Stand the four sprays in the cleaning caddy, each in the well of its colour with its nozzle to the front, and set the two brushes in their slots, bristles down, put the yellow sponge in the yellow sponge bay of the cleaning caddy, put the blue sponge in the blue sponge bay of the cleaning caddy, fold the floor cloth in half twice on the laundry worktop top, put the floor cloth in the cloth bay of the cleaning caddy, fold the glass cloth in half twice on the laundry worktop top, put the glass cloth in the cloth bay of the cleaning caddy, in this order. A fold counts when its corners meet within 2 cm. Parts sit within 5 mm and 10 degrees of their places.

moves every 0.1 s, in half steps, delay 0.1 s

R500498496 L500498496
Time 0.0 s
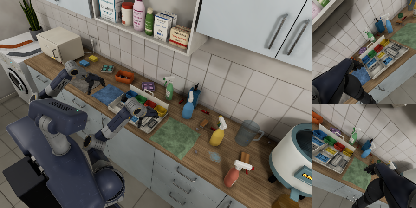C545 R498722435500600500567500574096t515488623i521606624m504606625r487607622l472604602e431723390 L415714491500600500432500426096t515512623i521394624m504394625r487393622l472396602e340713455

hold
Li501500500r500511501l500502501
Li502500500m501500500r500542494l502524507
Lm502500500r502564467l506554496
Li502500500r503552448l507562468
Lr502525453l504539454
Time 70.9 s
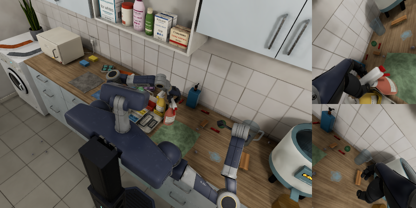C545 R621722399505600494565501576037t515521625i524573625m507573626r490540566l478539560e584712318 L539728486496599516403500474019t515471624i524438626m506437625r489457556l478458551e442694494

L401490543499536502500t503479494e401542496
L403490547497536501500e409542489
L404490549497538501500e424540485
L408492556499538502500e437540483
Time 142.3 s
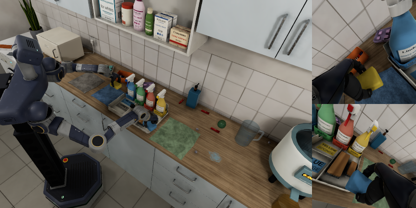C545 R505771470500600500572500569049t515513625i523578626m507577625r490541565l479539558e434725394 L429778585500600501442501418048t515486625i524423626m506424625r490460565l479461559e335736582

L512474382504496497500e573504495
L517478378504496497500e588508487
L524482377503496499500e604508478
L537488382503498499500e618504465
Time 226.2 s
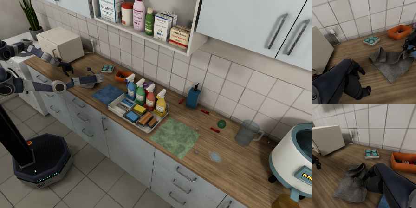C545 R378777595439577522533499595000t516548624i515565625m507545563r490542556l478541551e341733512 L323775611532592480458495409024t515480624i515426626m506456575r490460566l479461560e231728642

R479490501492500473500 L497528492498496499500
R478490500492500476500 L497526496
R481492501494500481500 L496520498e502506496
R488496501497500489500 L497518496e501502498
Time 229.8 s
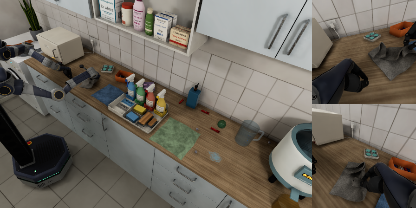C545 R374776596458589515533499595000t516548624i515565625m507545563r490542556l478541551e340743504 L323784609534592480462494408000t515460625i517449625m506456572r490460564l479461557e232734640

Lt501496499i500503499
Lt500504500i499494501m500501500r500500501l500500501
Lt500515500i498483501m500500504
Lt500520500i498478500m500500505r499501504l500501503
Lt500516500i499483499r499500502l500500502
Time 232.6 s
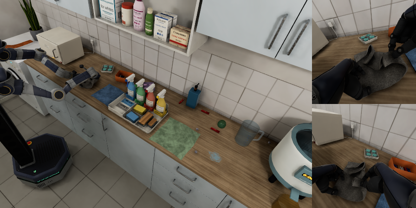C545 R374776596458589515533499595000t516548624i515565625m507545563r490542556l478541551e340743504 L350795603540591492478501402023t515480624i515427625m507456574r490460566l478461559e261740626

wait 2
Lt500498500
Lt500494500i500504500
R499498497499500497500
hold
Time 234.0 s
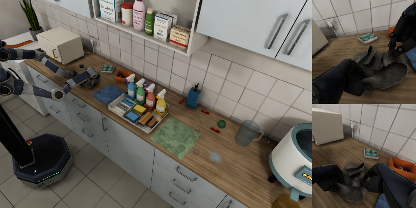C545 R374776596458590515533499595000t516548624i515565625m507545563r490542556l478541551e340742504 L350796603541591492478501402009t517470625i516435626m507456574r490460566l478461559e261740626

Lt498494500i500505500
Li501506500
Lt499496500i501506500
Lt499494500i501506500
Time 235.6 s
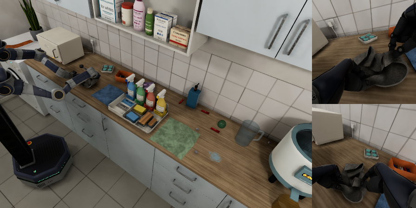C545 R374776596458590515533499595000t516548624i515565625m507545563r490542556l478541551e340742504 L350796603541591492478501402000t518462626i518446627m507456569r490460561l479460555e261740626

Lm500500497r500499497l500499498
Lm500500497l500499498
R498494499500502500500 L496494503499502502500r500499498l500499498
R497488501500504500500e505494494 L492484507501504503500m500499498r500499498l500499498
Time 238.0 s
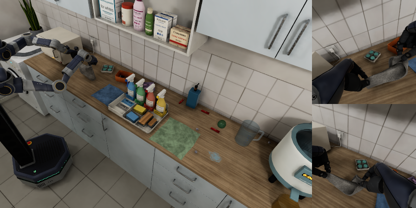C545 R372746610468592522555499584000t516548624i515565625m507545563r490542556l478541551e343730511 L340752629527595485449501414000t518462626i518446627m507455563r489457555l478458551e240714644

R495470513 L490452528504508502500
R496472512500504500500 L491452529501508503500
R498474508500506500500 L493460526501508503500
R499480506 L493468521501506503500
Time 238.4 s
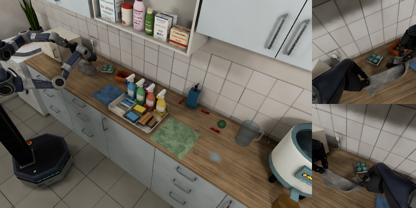C545 R371740614469593522558499582000t516548624i515565625m507545563r490542556l478541551e343725514 L339741636525596485443501418000t518462626i518446627m507455563r489457555l478458551e236709645

R499488502 L494478512
L496490503502500501500
hold
hold
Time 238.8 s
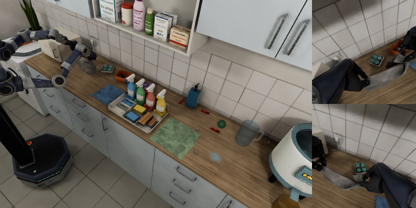C545 R371738615470593523559499581000t516548624i515565625m507545563r490542556l478541551e343723516 L338738639523596485442501419000t518462626i518446627m507455563r489457555l478458551e235707645

hold
hold
hold
hold
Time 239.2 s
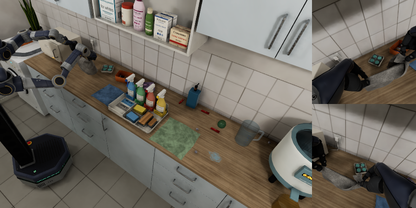C545 R371738615470593523559499581000t516548624i515565625m507545563r490542556l478541551e343723516 L338738639523596485442501419000t518462626i518446627m507455563r489457555l478458551e235707645

hold
hold
hold
hold
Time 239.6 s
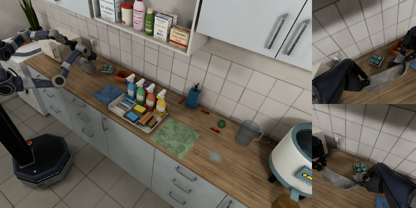C545 R371738615470593523559499581000t516548624i515565625m507545563r490542556l478541551e343723516 L338738639523596485442501419000t518462626i518446627m507455563r489457555l478458551e235707645

hold
hold
hold
hold
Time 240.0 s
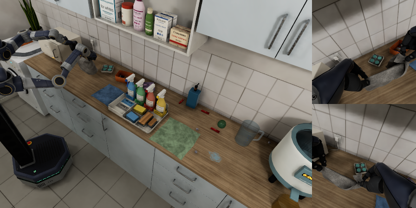C545 R371738615470593523559499581000t516548624i515565625m507545563r490542556l478541551e343723516 L338738639523596485442501419000t518462626i518446627m507455563r489457555l478458551e235707645

hold
hold
hold
hold
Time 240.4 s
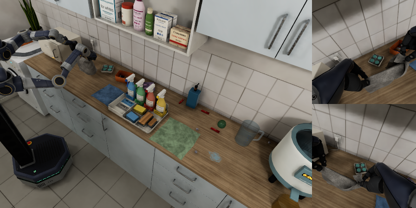C545 R371738615470593523559499581000t516548624i515565625m507545563r490542556l478541551e343723516 L338738639523596485442501419000t518462626i518446627m507455563r489457555l478458551e235707645

hold
hold
hold
R506498505502510501500 L506498510e507492499
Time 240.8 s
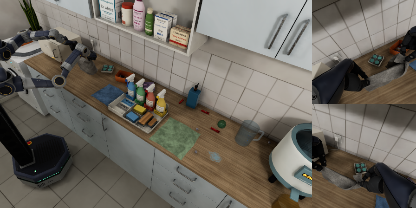C545 R371738615470593523559499581000t516548624i515565625m507545563r490542556l478541551e343723516 L338738639523596485442501419000t518462626i518446627m507455563r489457555l478458551e235707645

R515500515504522502500 L515498524
R525500522507534504500 L524498533
R530502529510542507500 L526502536
R529506531510548507500 L525506538
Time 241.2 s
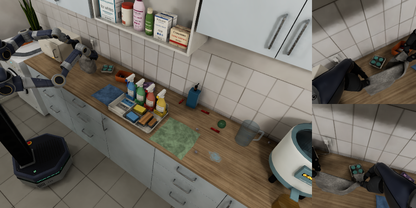C545 R376738620472591532573498568000t516548624i515565625m507545563r490542556l478541551e342723517 L342738645523596485442501419000t518462626i518446627m507455563r489457555l478458551e237706644

R526510527511550506500e492494516 L523514534
R514524512511546506500 L512528515
R503536495509542505500 L497540496
R491544482505532503500 L487544482e486520502
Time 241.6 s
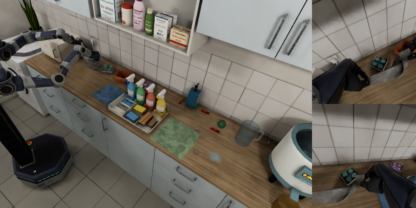C545 R381743625482587547592499538000t515548624i515564625m507545563r490542556l478541551e341723520 L346743651523596484442501419000t518462626i518446627m507455563r489457555l478458551e241709644

R483544476504524500500 L483542476500500500500
R479544471504520500500 L480542469
R478546468502518501500 L478542468
R477546466502516501500 L476544467
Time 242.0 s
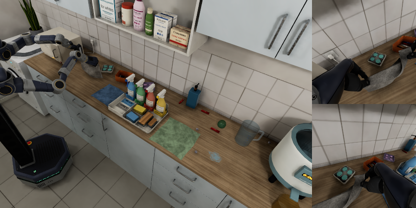C545 R378753620491585552598498520000t515548624i515564625m507545563r490542556l478541551e340733515 L342753645523596485442501419000t518462626i518446627m507455563r489457555l478458551e237714644

R476544465502514501500 L476542467e485522499
R474544464502512501500 L476542465e485520499
R473544461500512500500 L476542465e486524497
R475544462500512500500 L476542465e487528495
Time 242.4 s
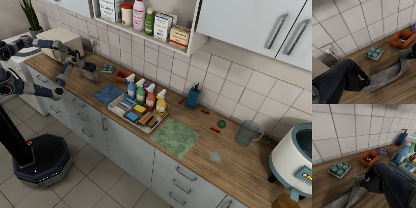C545 R372763613496584554600499510000t515548624i515564625m507545563r490542556l478541551e338743509 L337763638523596485442501419000t518462626i518446627m507455563r489457555l478458551e233719644

R474542464502512501500 L476542465e487528495
R474544464502512501500 L474542464e487524495
R474544464500512500500 L476540465
R474540464500512500500 L476538465
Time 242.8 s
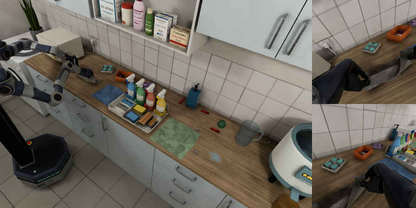C545 R367773606501584555600499500000t514548624i515564625m507545563r490542556l478541551e334752502 L332773631523596485442501419000t518462626i518446627m507455563r489457555l478458551e230725643

R474538464502510501500 L476536465
R476536465502508501500e483528473 L476534465
R476532465501508498500e483524473 L476532465
R475530462500506500500 L476528465
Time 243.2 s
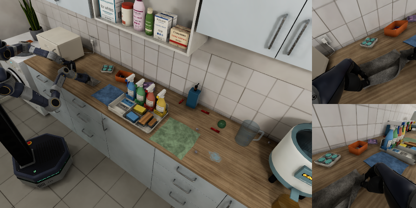C545 R361781598505583556600499493000t514548624i515564625m507545563r490542556l478541551e329759496 L327781624523596485442501419000t518462626i518446627m507455563r489457555l478458551e227731641

R474528464500506500500 L476526465
R476526465 L476524465e490518493
R476526465500504500500 L475524466e492516494
R476526465500504500500 L475524466e490518493
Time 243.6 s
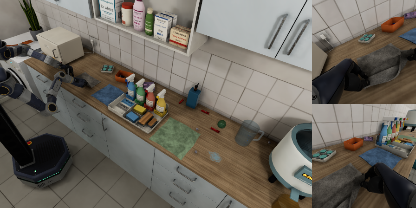C545 R356787591507583556599499489000t514548624i515564625m507545563r490542556l478541551e323765490 L322787616523596485442501419000t518462626i518446627m507455563r489457555l478458551e224736639

R476524465500504500500 L476524465e491520491
R478520468500504500500 L478520468e493516492
R482516475 L482516475
R490508485 L490508485
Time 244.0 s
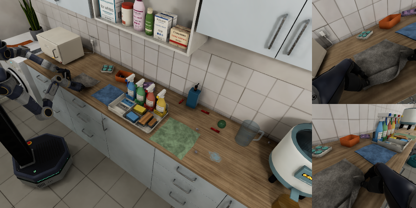C545 R351792584509583556599499486000t514548624i515564625m507545563r490542556l478541551e316771484 L317792610523596485442501419000t518462626i518446627m507455563r489457555l478458551e222740637

R497502494
hold
hold
hold
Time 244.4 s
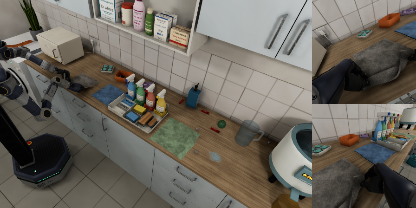C545 R350793583509583556599499486000t514548624i515564625m507545563r490542556l478541551e314772482 L316793609523596485442501419000t518462626i518446627m507455563r489457555l478458551e222741636

R499498488500504500500 L497502496
R500498482502506501500 L494506495
R501498476503506499500 L492508494
R500498473503506499500 L490506493
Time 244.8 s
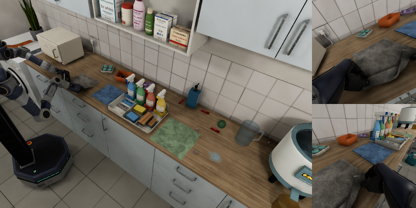C545 R350793581510582556599499483000t515547624i515564625m507545563r490542556l478541551e313773481 L316794608523596484442501419000t518462626i518446627m507455563r489457555l478458551e221742636

R500498473503508499500 L492506494
R503496477503508499500e489504487 L493506496
R504498484 L494504499
R505498491t501515495 L495502502502500501500
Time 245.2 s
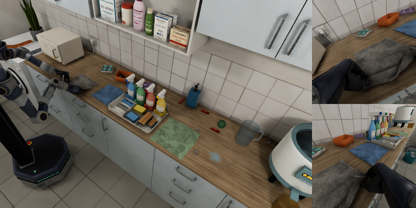C545 R350793577512581557598500479000t516546625i515563625m507545562r490542556l478541551e308775478 L315795607523596484441501419000t518462626i518446627m507455563r489457555l478458551e220743636

L495502502
hold
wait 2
Rt500509496i501493498m500500502r500500501l500500501 Lt498488496i500511496m500500502r500501502l500501501
Rt499491500i500502500m500498506r500499504l501498503 Lt497503498i498495499m500501506r501504503l501502504
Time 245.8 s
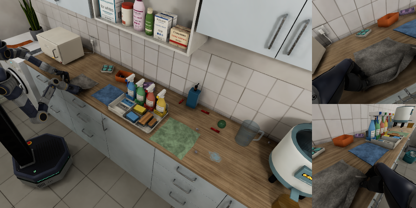C545 R350793577512581557598500479000t516545625i515562625m507545562r490542556l478541551e308775478 L315795607524596484441501419000t518462626i518446627m507455563r489457555l478458551e220743635

Rt499481500i500509501m499499507r500498508l500499505 Lt497515499i497482500m500503508r500502508l501501505
Rt499478499i500512501m499499509r500499505l501498507 Lt497518499i497481499m500501508r500501508l501502507
Rt499481498l500499505 Lt498519499i498481498m500500503
Rt499490499m500499504r500500502 Lt498514499i498488498m500500502r500500502
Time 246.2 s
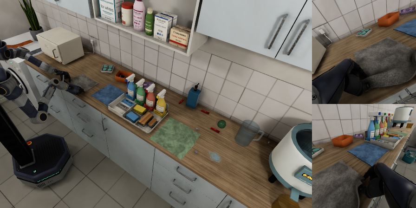C545 R351793576513581557598499478012t516530625i515570625m506544570r490541563l479540556e308775478 L314795607523596485442501419011t516472625i516433626m507458571r490460563l478460556e220743636

Ri499501500m500500502 Lt499510499i499492498m500500502r500500502l500500501
Rr500500502 Lt499506499i500499500
Rt500501500r500500502 Lt500496500i501501501r500500501
Ri500499500 Lt500488500i501507501m500499499r500500498l501500499
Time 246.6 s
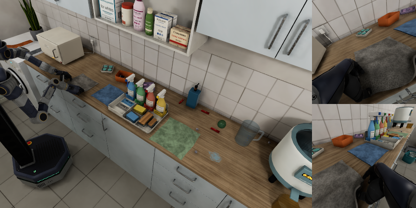C545 R351793576513581557598499478024t515520624i515574626m506543574r490541564l478539559e308775478 L314796607523596485442501419030t515485623i514422624m507457574r490460566l478461559e220743636

Lt501482499i501512499m500500497r500500497l501500497
Lt501485499i501512499r500500497
Lt501489499i501509499m500500497r500500497l501500497
Lt500496500i500503500m500500497r500500497l501499498
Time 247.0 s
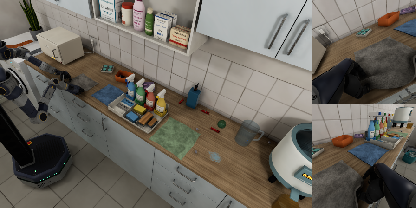C545 R351793576513581557598499478023t515520624i515574626m506543574r490541566l478539559e308775478 L314796607523596485441501419013t515472623i515430624m507457572r490460564l479461557e220743636

Lm500500497l501499498
R499498497 Lt499501501i499499501m500500497r500500497l500500498
R502488492500498500500 L498494499t499502501i499498501r500499498l500499498
R503474486500496500500 L498488499m500499499r500499499l500499500
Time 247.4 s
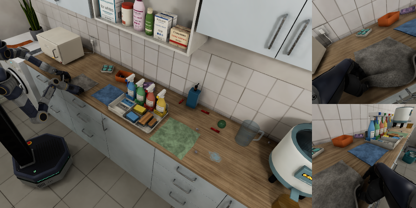C545 R351793576513581557598499479023t515520624i515574626m506543574r490541566l479539559e308775478 L314796607523596485441501419005t516466623i516435624m507457568r490460561l479460555e220743636

R507462483498492499500 L498482499m500500501r500499501l500500502
R509456487497486496500 L498478499t500511501i500495501m500500505r500501504l500501504
R512466502491472495500e542480493 L500474500t500512501i500493501m500500504r500501504l500501503
R517480520483458493500e563468497 L502474505501498503500
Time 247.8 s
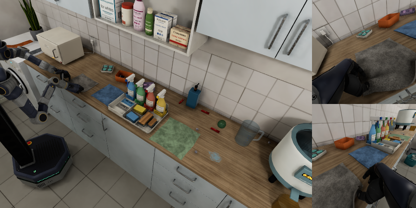C545 R352785573510582557599498485023t515520624i515574626m506543574r490541566l479539559e309774476 L314792607523596485441501419009t515469624i515432625m507457568r490459561l479460555e220742636

R518490530480452492500e569460502 L505476512503500504500t500505500m499500502r500500502l500500502
R516494533480452492500e567454506 L510480519504500505500m499500503r500500502
R514494534480450492500e565450509 L512484524504500505500r500500502l500500502
R512494533480450492500e562448515 L513486527503500506500m500500502
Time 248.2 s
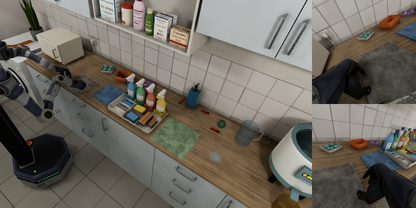C545 R355783578499588547599493515023t515520624i515574626m506543574r490541566l479539559e324766476 L315788610521597486442501419022t515479624i515427626m506457572r490460564l478460558e222739638

R512494533480450492500e559444522 L515486528503500506500
R514494534480450492500e554442526 L514486530504500505500
R514492534480450492500e549440532 L513490527504500505500
R512494533481452493500e540442539 L513490523504500505500
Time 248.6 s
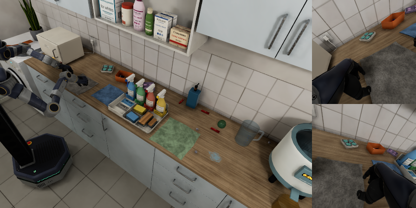C545 R358782586489596527583493556023t515520624i515574626m506543574r490541566l479539559e337753480 L319784617516598489442501419023t515479624i515426626m506457574r490460566l478460559e226734640

R510494528485460494500 L509490518504500505500
R507494522488470494500 L505492512503500504500
R503496511493482496500 L502496505
hold
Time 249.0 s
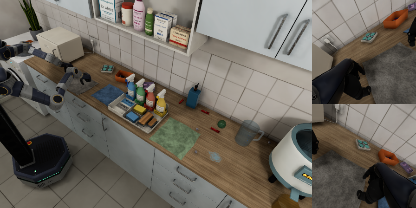C545 R361782592488599511561499579023t515520624i515574626m506543574r490541566l479539559e344743488 L321783622513599492442501419023t515479624i515426626m506457574r490460566l478460559e228732641

hold
hold
hold
R494510495500502500500 L504508493500502500500
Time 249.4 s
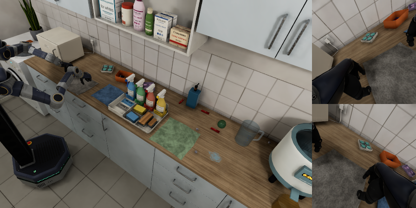C545 R361781593488599509559499581023t515520624i515574626m506543574r490541566l479539559e344742489 L321783622513599492442501419023t515479624i515426626m506457574r490460566l478460559e228732641

R489520490500504500500 L509518487500504500500e512504499
R485530485501506498500 L512528481500508500500e515506497
R484536483501508498500 L514532478500510500500
R489538487502506501500 L509532482
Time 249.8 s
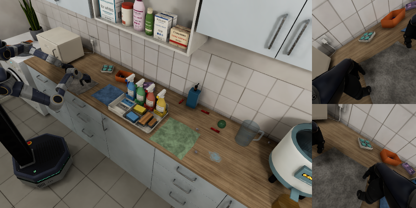C545 R359786591489599510561499579023t515520624i515574626m506543574r490541566l479539559e342745487 L323787620512599491439501421023t515479624i515426626m506457574r490460566l478460559e230732640

R493534492 L505528491501502498500
R497526496500502500500 L500524496
R498520499 L498520499
R498516499e501500503 L498516499
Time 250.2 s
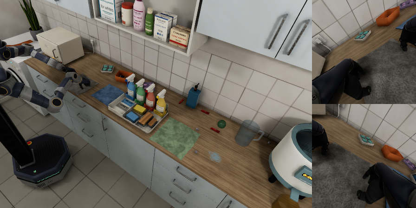C545 R358793590489599511564499577023t515520624i515574626m506543574r490541566l479539559e339750485 L324793618513599491437501423023t515479624i515426626m506457574r490460566l478460559e231736639

R499512497 L498512499
R499506497 Li500501499
hold
hold
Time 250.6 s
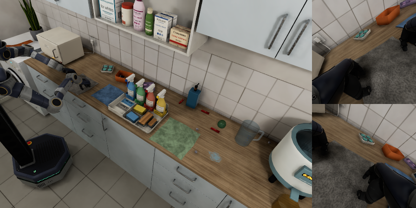C545 R358795590489599511564498577022t515521624i515574626m506543574r490541566l479539559e339750485 L324795618513599491437501423023t515479624i515426626m506457574r490460566l478460559e231738638

hold
Rt500503501i500495500 Lt500496500i500503500
Rt500504500 Li500504500
Ri500494500
Rt500506500i500494500 Lt500495500i500504500
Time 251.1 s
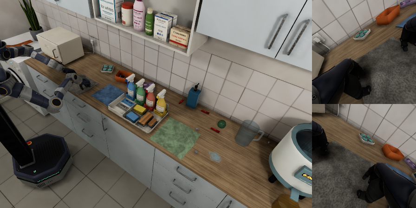C545 R358795590489599511564499577020t515522625i515571626m506543574r490541566l479539559e339750485 L324796617513599491437501423020t515478624i515429625m506457574r490460566l478460559e231738638

Ri500494500 Li500504500
Ri500493500 Lt500495500
Rt499506500i500493500 Lt500495500i500504500
Rt500507499i501492499 Lt500495500i500504500
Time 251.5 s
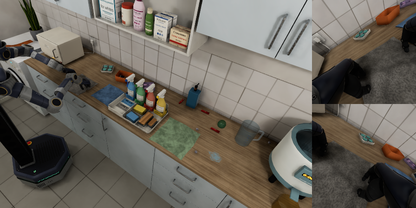C545 R358795590489599511564499577014t515525625i515565626m506543574r490541566l479539559e340750485 L324795617513599491437501423016t516475625i515432625m506457574r490460566l478460559e231738638

Ri501492499 Lt499495500i499504500
Rt500507499i501492499 Lt499494500i500505500
Lt499494500i500505500
Ri500495500 Lt500493499i501506500
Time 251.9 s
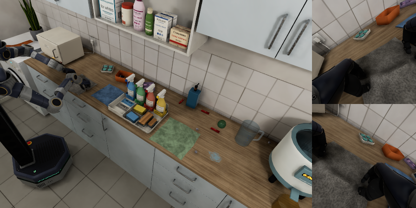C545 R358795590489599511564499577006t516530624i516558626m506543574r490541566l479539559e339750485 L324795617513599491437501423011t516472625i515435626m506457574r490460566l478460559e231738638

Rt499505500i501495500 Lt500493499i501506500
Ri501494500 Lt499493499i500506500
Rt499506500i501493499 Li500506500
Rt499503499i501492498 Lt499495500i500507500
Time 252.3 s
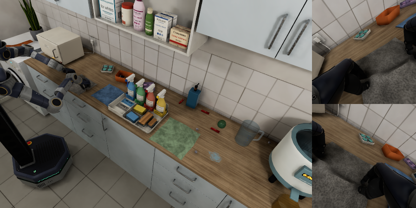C545 R358795590489599511564498577002t516532625i516554626m506543574r490541566l479539559e339750485 L324795618513599491437501423002t516466625i516441626m506457574r490460566l478460559e231738638

Rt499508498i501492498 Lt500495500i501507500
Rt500513496i502488496m500500497r500500498l500500498 Lt500494499i501508498
Rt501518495i503484494r500500497l501500497 Lt500492499i501504499
Rm500500497 Lt500493498i501508498
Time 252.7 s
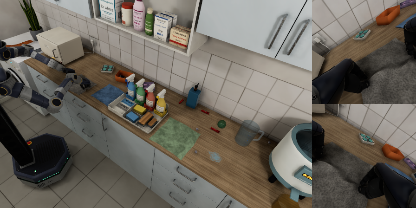C545 R358795590489599511564499577000t516533625i517551626m506544573r490541565l478539558e340750485 L324795618513599491437502423000t515464625i516445626m506457574r490460566l478460559e231738638

Rm500500497r500500497l501501497 L498506499t500488496i502514496m500500497r500500498l501500498
Rt500517495i501486494m500500497r500500497 Lt501483494i503519493r500500497
Rm500500497l500501498 Lt501483494m500500497l501500497
Rm500500497r500500497l500500498 Lm500500497r500500497
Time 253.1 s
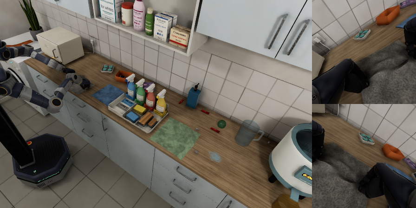C545 R358795590489599511564499577000t516538624i518546624m506544569r490541561l479540555e339750485 L324795618513599491437502423000t515464625i516446626m506457572r490460564l479460558e231738638

Rt501515495i502489495m500500497l500500498 Lm500500497r500500497l500500498
Rm500500497r500501497l500501498 Lm500500497l500500498
Rm500500497l500501498 Lm500500497r500500497l500500498
Lm500500497l500499498
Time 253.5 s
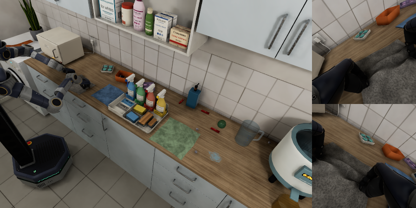C545 R358795590489599511564499577000t516538624i519547624m506544565r490541558l479541552e339750485 L324795618513599491437501423000t515463625i516446626m506457568r490460561l479460555e231738638

Rm500501498r499501498l500501499 Lm500500497r500499497l500499498
Lm500500497l500499498
Ll500499498
Rr500501499 Lm500499498r499499499
Ll500499499
